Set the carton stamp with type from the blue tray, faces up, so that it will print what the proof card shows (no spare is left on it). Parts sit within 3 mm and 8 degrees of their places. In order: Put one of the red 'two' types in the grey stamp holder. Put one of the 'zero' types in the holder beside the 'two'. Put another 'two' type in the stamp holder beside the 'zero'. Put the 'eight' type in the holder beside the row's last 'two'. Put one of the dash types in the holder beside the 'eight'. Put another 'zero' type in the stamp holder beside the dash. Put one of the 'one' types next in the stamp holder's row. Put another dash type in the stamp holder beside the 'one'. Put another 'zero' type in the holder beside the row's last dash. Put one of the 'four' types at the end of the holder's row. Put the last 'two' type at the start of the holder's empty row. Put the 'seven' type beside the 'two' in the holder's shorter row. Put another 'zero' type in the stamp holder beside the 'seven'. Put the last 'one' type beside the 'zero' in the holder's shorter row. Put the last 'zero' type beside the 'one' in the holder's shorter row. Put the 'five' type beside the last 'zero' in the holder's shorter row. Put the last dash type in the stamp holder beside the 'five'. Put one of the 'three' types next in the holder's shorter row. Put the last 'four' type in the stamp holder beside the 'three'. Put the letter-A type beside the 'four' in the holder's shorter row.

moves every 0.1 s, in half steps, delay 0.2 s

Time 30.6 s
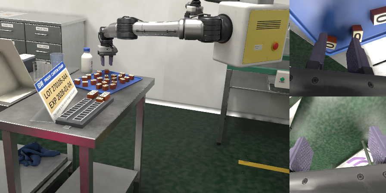C520 R579570778500600500586500551094e660534773 L451625723500600500406500467035e482560647

L498518504
hold
hold
hold
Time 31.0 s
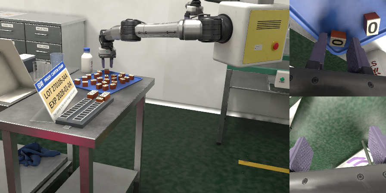C520 R580570778500600500586500551094e660534773 L451630728500600500403500475035e486564657

L500514500
L497528499500502500500
L500534500
L500528500
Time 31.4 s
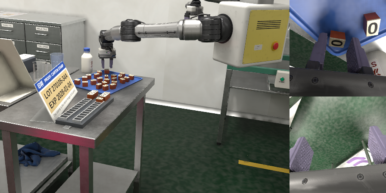C520 R579570778500600500586500551094e660534773 L451632728500600500403500475035e486564657

hold
L499506498
hold
hold
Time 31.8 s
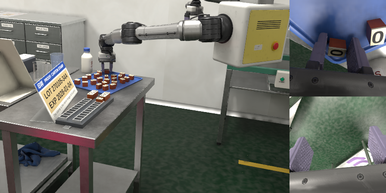C520 R580570778500600500586500551094e660534773 L451637728500600500403500476035e487568659

L500500500500500500496
hold
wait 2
L500500500500500500496
hold
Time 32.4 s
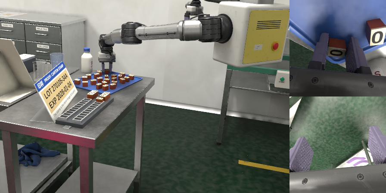C520 R580570778500600500586500551094e660534773 L451637728500600500403500476031e487568658

L500500500500500500496
hold
L500500500500500500496
hold
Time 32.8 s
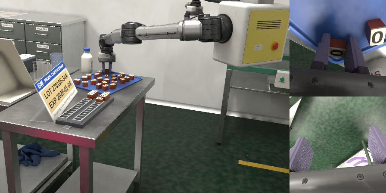C520 R580570778500600500586500551094e660534773 L451637728500600500403500476026e487568658

L500498500
L500496500
L500482500
L500462500
L501446490
L501436471e479458454
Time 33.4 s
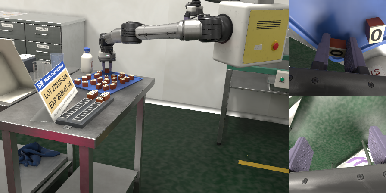C520 R580570778500600500586500551094e660534773 L451634728500600500403500476026e487567658

L500446436500504500500e470456422
L499466397500508500500
L503488369500512500500
L504498359499514498500
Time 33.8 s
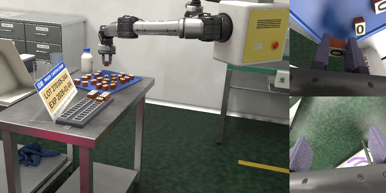C520 R579569778500600500586500551094e661533774 L451623719500600500403500478026e483559649

L505500360499516498500
L505500360499518498500
L504500359500518500500
L502502357500518500500
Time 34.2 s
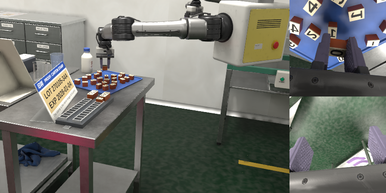C520 R580570778500600500586500551094e661534774 L451622691500600500401500488026e479557620

L504502359499518498500
L503502361499518498500
L502500364500518500500
L503500361498518501500e554490393
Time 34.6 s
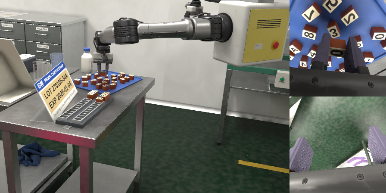C520 R580570778500600500586500551094e661533774 L452622662500600500400500501026e483555593

Re500504500 L503500361498518501500e559494399
L505500360499518498500e564494403
L504500363502518499500e568490413
L503502361500518500500e569488422
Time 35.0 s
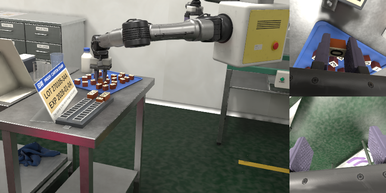C520 R580569778500600500586500551094e660534774 L453622634499600500401499514026e494553571

L503502361498516501500e570490428
L503504369498514501500e563492442
L503510392500510500500e551496457
L503518425
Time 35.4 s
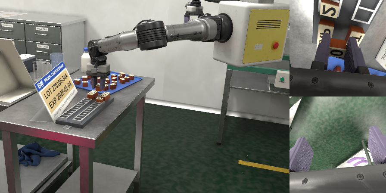C520 R580570778500600500586500551094e660534774 L453622605499600500403499526026e508551554

L500518458500502500500
L499512484
hold
hold
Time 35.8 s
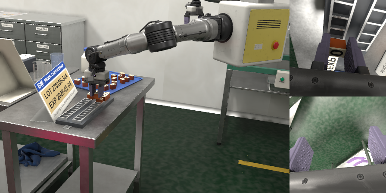C520 R580570778500600500586500551094e660534774 L454625591500600500404500529026e516550547

hold
L500514500
L499528498
L499530498
L499522498
